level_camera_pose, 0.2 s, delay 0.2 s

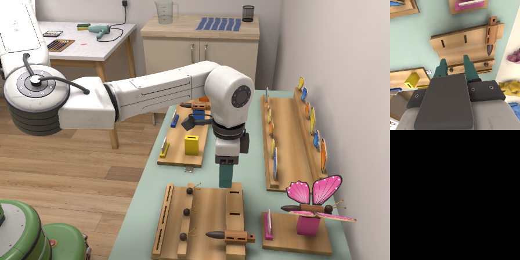R 64 516 569, 0 100 0, -10 0 -100, 41. Base. Camera 638, -1 56 83, 100 2 0
R516629392500600500490500400041 B500500500

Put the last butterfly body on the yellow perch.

R519633369500600500491500400041
